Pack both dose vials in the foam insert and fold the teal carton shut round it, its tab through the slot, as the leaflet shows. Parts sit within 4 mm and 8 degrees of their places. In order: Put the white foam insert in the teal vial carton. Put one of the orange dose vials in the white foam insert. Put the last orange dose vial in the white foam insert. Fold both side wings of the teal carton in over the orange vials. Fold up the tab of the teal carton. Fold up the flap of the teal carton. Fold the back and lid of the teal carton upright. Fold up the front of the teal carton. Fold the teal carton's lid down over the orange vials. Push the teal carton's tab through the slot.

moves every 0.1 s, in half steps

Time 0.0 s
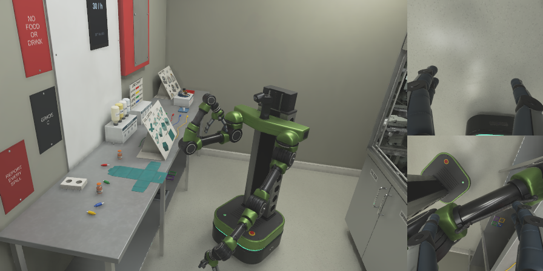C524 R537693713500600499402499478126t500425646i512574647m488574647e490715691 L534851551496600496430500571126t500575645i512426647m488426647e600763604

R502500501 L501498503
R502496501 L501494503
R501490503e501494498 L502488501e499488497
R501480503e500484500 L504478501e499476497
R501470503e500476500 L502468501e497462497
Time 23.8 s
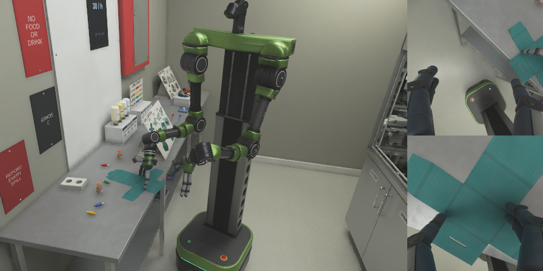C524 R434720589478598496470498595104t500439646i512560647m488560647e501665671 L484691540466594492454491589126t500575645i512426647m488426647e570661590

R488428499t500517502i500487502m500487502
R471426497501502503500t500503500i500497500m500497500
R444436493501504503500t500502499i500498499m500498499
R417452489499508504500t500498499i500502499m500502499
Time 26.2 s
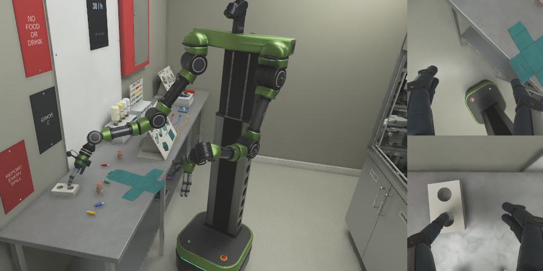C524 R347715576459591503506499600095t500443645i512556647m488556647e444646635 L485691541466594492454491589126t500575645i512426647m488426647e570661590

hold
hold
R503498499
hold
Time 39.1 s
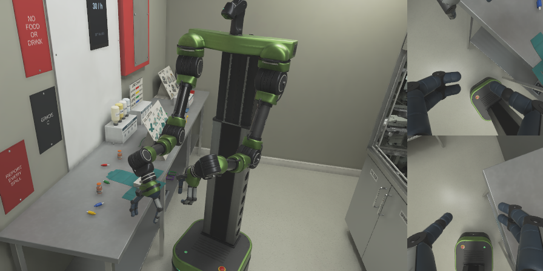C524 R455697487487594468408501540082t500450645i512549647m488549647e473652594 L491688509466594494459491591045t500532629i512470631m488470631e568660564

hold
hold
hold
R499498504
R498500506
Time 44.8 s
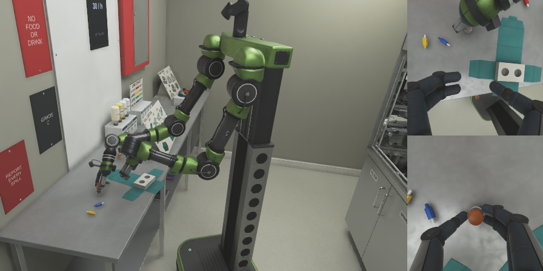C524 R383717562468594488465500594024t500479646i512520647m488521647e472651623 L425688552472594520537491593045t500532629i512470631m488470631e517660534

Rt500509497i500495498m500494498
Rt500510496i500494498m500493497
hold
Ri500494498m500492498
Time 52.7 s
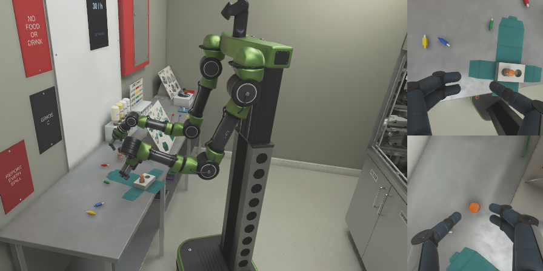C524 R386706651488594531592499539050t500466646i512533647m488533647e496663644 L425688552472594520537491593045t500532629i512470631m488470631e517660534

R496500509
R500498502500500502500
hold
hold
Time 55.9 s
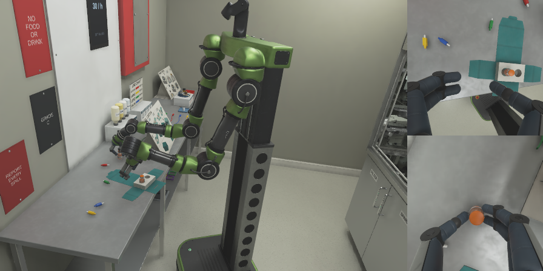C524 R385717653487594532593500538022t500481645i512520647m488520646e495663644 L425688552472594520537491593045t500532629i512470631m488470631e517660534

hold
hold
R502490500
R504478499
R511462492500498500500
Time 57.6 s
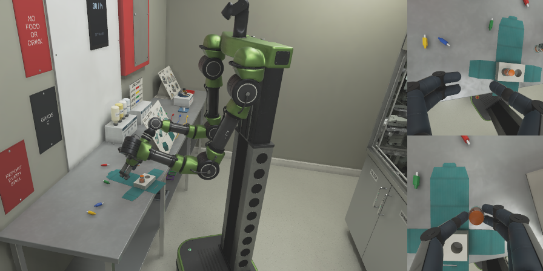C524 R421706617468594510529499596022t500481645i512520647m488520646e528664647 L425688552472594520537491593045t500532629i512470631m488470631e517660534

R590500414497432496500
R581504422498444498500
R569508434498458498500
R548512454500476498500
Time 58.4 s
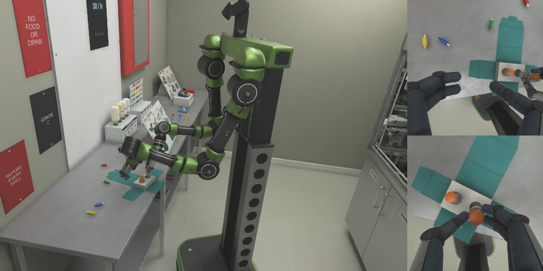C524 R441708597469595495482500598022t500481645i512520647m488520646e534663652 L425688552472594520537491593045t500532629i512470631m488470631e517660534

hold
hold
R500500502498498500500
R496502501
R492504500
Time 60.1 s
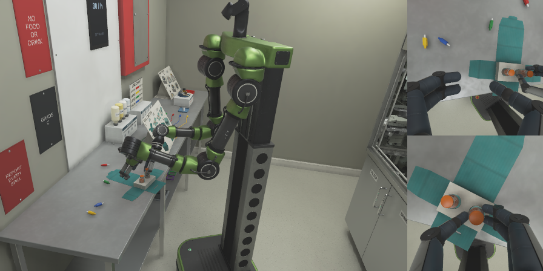C524 R439713597469595493482501598022t500481645i512520647m488520646e532664651 L425688552472594520537491593045t500532629i512470631m488470631e517660534

R502512500t500506498i500492497m500494498
R502512500
R502512500
R502510500
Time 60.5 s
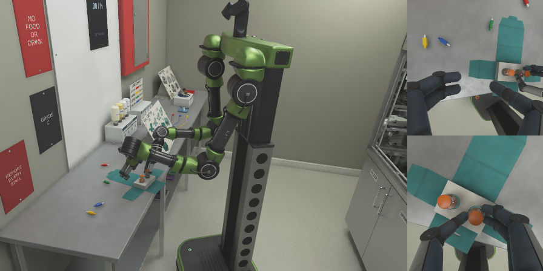C524 R439715597469595494482501598022t500480645i512520646m488520646e532664651 L425688552472594520537491593045t500532629i512470631m488470631e517660534

hold
R502502502
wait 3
Ri500494498m500495499
Rt500497502i500504502m500504502
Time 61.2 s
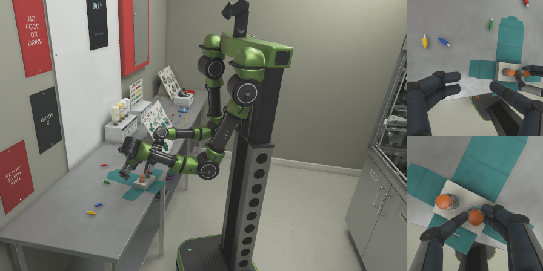C524 R439716597469595493482501598022t500480645i512519646m488520646e533663651 L425688552472594520537491593045t500532629i512470631m488470631e517660534

Rt500477506i500518505m500523506
Rt500457504i500541504m500537504
Rt500455501i500548500m500543502
Rt500467496i500535497m500537498
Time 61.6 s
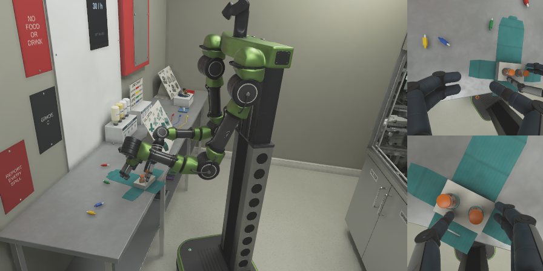C524 R439716597469595494482501598089t500445651i512553652m488549651e533663651 L425688552472594520537491593045t500532629i512470631m488470631e517660534

Rt500481495i500521495m500524495
Rt500490496m500514496
hold
R504496499t500503499i500497499m500497499
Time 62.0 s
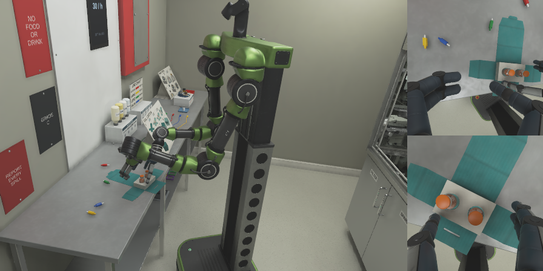C524 R439716597469595493482501598126t500426646i512573647m488573647e533663651 L425688552472594520537491593045t500532629i512470631m488470631e517660534

R504486499497500507500t500512500i500489500m500489500
R502472502494500511500t500512500i500489500m500489500
R503450504494496513500t500511500i500489500m500489500
R505438505497486515500t500511499i500490499m500490499
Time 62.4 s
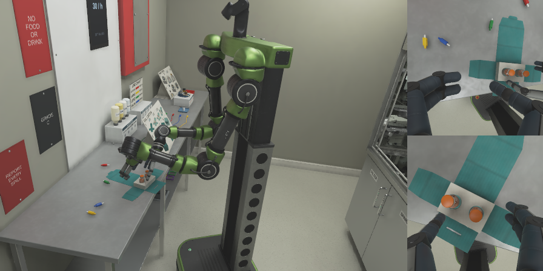C524 R439712597464593491481502598106t500438646i512561647m488561647e535663652 L425688552472594520537491593045t500532629i512470631m488470631e517660534

R508446511501468518500t500511500i500490500m500489500
R511464516506448521500t500511500i500489500m500489500
R514482522513430524500t500512497i500488499m500488498
R515494526519420525500t500512494i500489496m500489495
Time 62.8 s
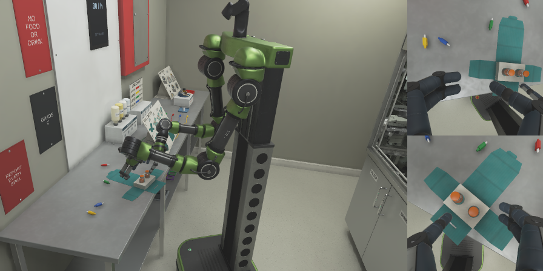C524 R440704599456588482454495589080t500451645i512549647m488548647e538662651 L425688552472594520537491593045t500532629i512470631m488470631e517660534

R515500526524416528500t500513489i500488491m500488490
R515502526526416530500t500513487i500487485m500487486
R515502526526416530500t500506494i500495495m500496496
R515502526528416531500t500503499i500499500m500499500
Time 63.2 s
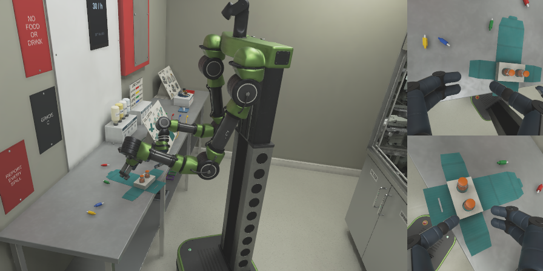C524 R442704604453583471419472552049t500466633i512533635m488533634e538662649 L425688552472594520537491593045t500532629i512470631m488470631e517660534

R515502526530418531500t500502497i500498496m500498496
R517500525535420532500t500500499i500499498m500499498
R517500525537420532500t500503498i500497497m500497498
R517502525539420531500t500501498i500499497m500498497 L502502502
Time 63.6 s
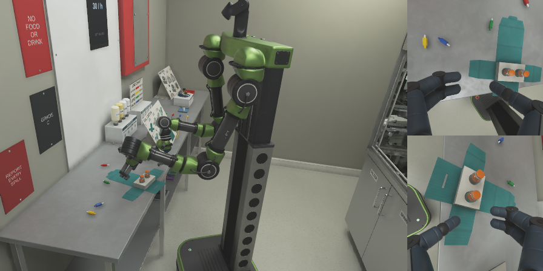C524 R445704609453580463414450499048t500467632i512533634m488533634e539662650 L425688552472594520537491593045t500532629i512470631m488470631e517660534

R515502526540420529500t500500499i500500499m500500499 L502512502499500496500
R515504526541420525500t500501499i500499499m500499499 L499530504497502493500
R515514528542420517500t500498500i500501500m500502500 L495556507495502485500
R516524530539418511500t500501499i500499499m500499499 L494578511492502481500
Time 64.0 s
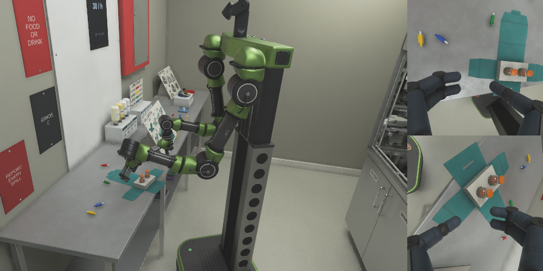C524 R448706613460583461437444446046t500468631i512532633m488532632e540662652 L424694553476595519537491593045t500532629i512470631m488470631e515660535

R516536532536416507500t500500499i500499498m500499498 L492592514491502475500
R517544534529416505500i500500499m500499500 L492598514489504474500
R517548534525418503500t500504498i500497498m500497498 L490596514489504472500
R516550532520424500500t500500499i500500499m500500499 L490590514491504473500
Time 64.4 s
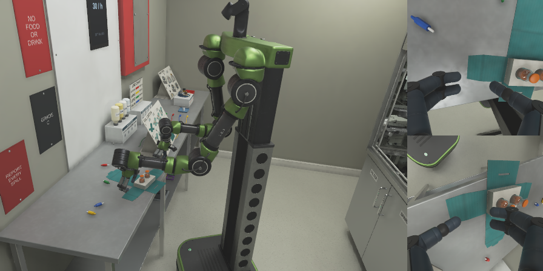C524 R450712618476589461472455415045t500468630i512531631m488531631e541662652 L423709554490599514537490592045t500532629i512470631m488470631e507656536

R512548522515442495500t500499500m500500499 L494576513492502479500
R509544515512460488500i500501500 L498560509495502487500
R505534505509480484500 L501540504
R502522502507492482500 L500524500498500498500
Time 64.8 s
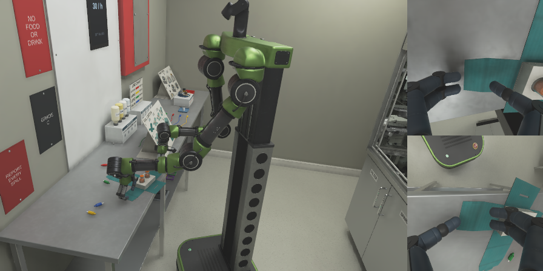C524 R452722623495593464502464407045t500468629i512531630m488530630e538662651 L422724557504599510537489592045t500532629i512470631m488470631e498651537

L502512500
hold
hold
hold
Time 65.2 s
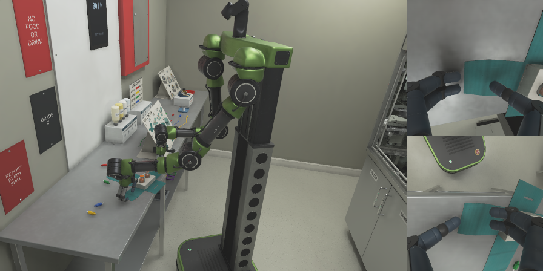C524 R452723623500594466501466406045t500468629i512531630m488530630e535663650 L422725557504599509537490592045t500532629i512470631m488470631e497651537

R502500500
R500506500 L502504498
R500512502 L502510498502498500500
R500512500 L502512502
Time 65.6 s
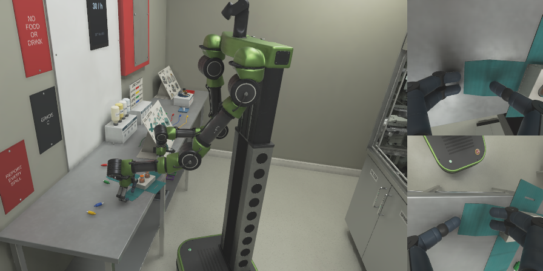C524 R452724623500594466501466406045t500468629i512531630m488530630e535663650 L422726557504599509537490592045t500532629i512470631m488470631e497651537

R499508496502500500500 L503508506
R497504493 L505504507
R498502490 L506500509
R498500490 L506500509
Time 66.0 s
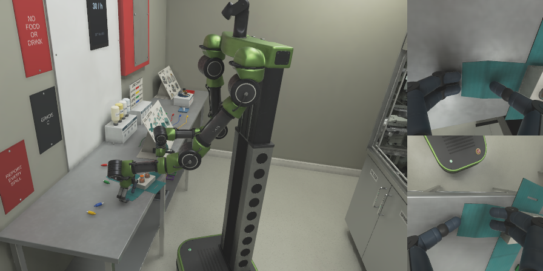C524 R452725622500594467500467406045t500469629i512531630m488530630e534663650 L422727558504599510536489593045t500532629i512470630m488470630e497651537

R498500490 L505498507
R499496494 L503494504
R501490496 L503490504
R501482496498500500500 L503482504
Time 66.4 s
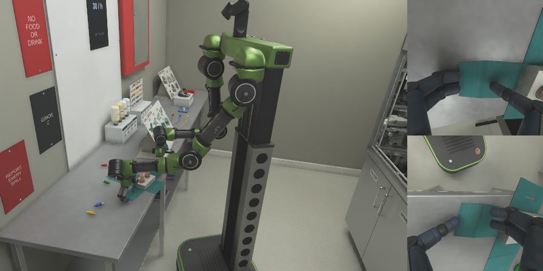C524 R451725621500594467500467406046t500467630i512531630m488530630e533663650 L423727558504599510536489593045t500532629i512469631m488469631e498651538

R501474494498502502500t500501500 L505476505
R499468492499502504500t500502500 L507468507m500501500
R498462488500502508500t500503500 L508462511i500501500
R495456483500502510500 L509456517
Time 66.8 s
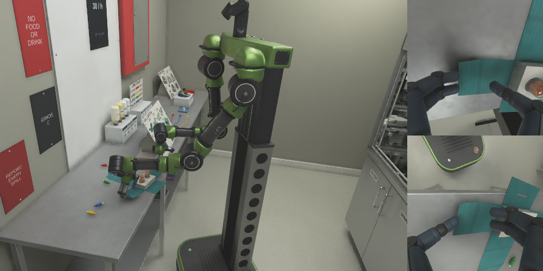C524 R451719620498594466500466406047t500466630i512531630m488530630e534663650 L423721559504599510536489593047t500532629i512468631m488468631e500652538

R494454477500502510500t500504499 L510454522i500502500
R493454473500504510500t500504499 L513454528i500503500m500503500
R490458471500504510500 L513458528
R494470479 L510470520
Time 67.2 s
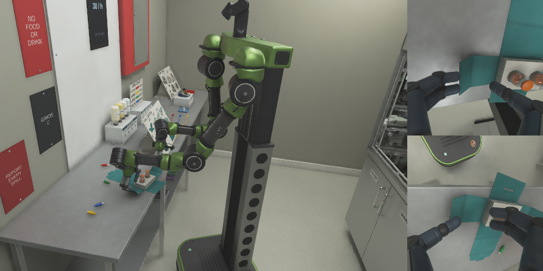C524 R449711615491594467500467406044t500470629i512531630m488530630e533663652 L425713564504599510536489593045t500532629i512470631m488470631e503654539

Rt500499500
Li500499500m500499500
L502498500
Rt500499500
R503500504498500500500 L501500496
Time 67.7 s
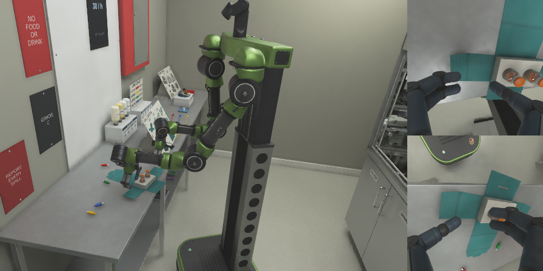C524 R449710614489594467500466406044t500469629i512531630m488530630e532663652 L425712565504599510536489593045t500532629i512470631m488470631e503654540

R504506524491502498500 L497506482504500499500
R509516545485504495500 L490516467506500499500
R515534556485506495500 L484534456
R518552552 L481550455
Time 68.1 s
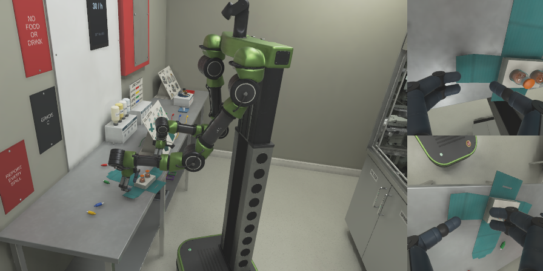C524 R450712620491591460497460409045t500469629i512531630m488530630e537663650 L424715561505599513536486592045t500532629i512469631m488469631e501653538

R515562534 L487560466
R509560517 L495558483
R502544502 L502544500
R499526492 L506526509
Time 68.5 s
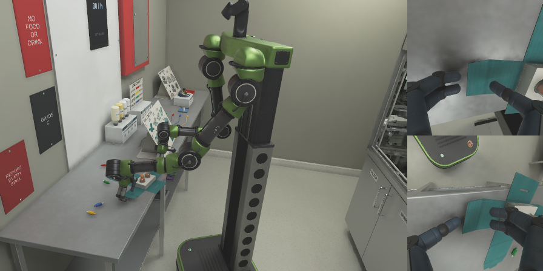C524 R451723624491591459496458409045t500469629i512531630m488530630e540662649 L422725556505599513536486592045t500532629i512469631m488469631e496650536

R495510483 L509510517
R494498479500502502500 L510498520502500502500
R488476478491510508500 L504472524515500505500
R482454479482520514500 L501448524529500511500
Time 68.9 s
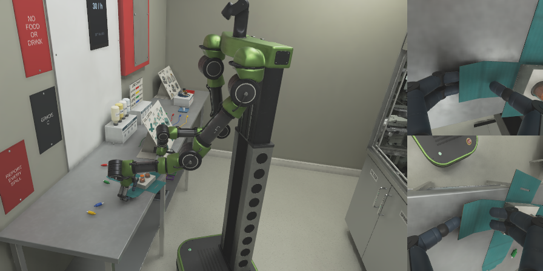C524 R449723621489590458495457410045t500469629i512531630m488530630e539662650 L423725560504599515536484592045t500532629i512469631m488469631e498651537

R479438475474526513500 L505432528534502520500
R480432469469526510500 L516428532532504531500
R477434464467524508500 L526434540527508538500
R477440464469520508500 L530444541522512541500
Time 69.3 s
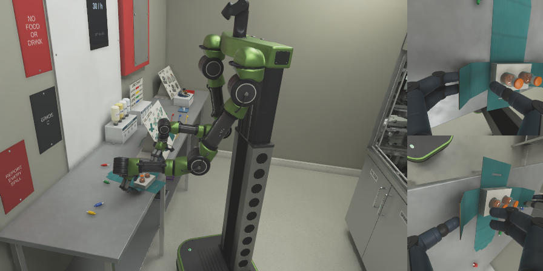C524 R445712616475580446485442420045t500468629i512531630m488530630e541662649 L424713566488593534542473587045t500532629i512469631m488469631e509657536

R483460475478514504500 L524464530514510530500
L513482516
R497494496
hold
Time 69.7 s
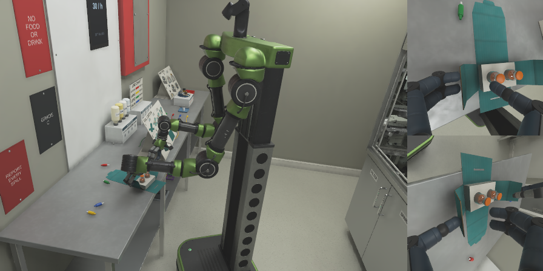C524 R443707612470575440481434427045t500468629i512531630m488530630e540662649 L427708570478589540549475583045t500532629i512469631m488469631e516660537

hold
hold
R494484481489506504500 L516488517505504513500
R484470460479512508500 L526478538510508529500
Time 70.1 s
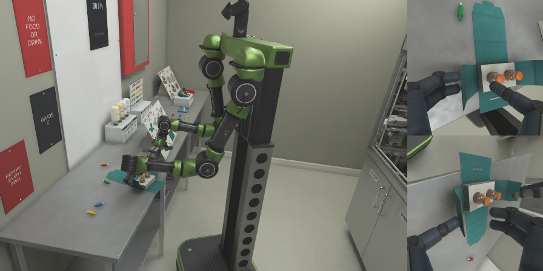C524 R442706611470573439481433428045t500468629i512531630m488530630e540662649 L427708571476588541550475583045t500532629i512469631m488469631e518660537

R477464445473514509500 L532476553515512538500
R477470441477514508500 L529478558518516541500
R479482441483512505500 L525484556518518541500
R480494447490510502500 L523492555518520543500
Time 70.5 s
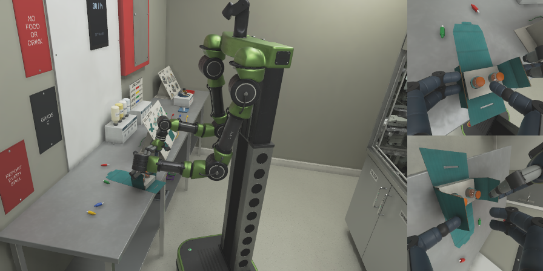C524 R438701602461563433479423439045t500468629i512531630m488530630e538662650 L431704580462578550561480577045t500532629i512469631m488469631e529663538

R484504458497508496500 L519500545518520541500
R489510472503508495500 L517504534519518537500
R495516485509508492500 L517510523517514535500
R499516492511506492500 L516514517511510535500
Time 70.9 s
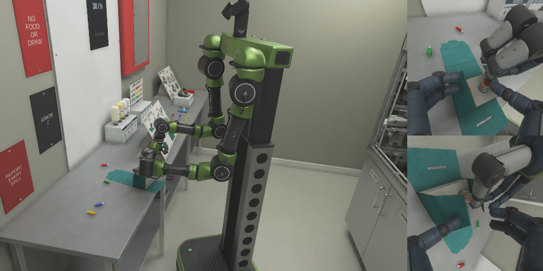C524 R435702595459564436473424441044t500469629i512531630m488530630e533663651 L434704588450558564574490566046t500532629i512469631m488469631e534664538

R500516498513504491500 L515516513502502534500
R500514500513502491500 L512516510498490531500m500501499
R500512498511500494500 L513514504495476527500
R501510496507500497500t500499501 L514512497496466523500
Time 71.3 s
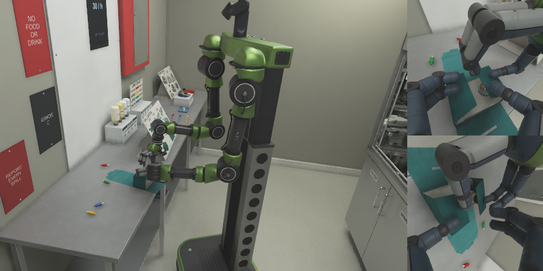C524 R434705595461571441468430436044t500469629i512531630m488530630e529664650 L436706590437547562572505569045t500532629i512469631m488469630e543665538

R501508496 L515508493495460517500m500501500
R502504500502500500500 L513506491492458514500
Rt500498501 L511508494494464509500
Rt500497501 L509512496493474507500
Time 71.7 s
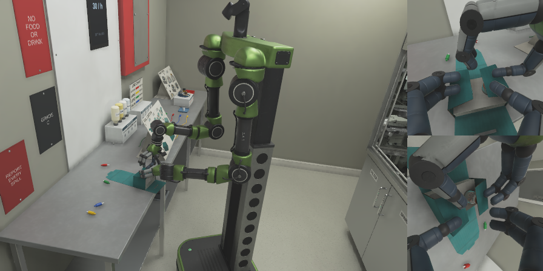C524 R434706594461573443468432434043t500470629i512531630m488530630e528664650 L437708589420543543553515584045t500532629i512469631m488470630e556665537

Rt500496501
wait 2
Rt500495501
hold
Li500507504
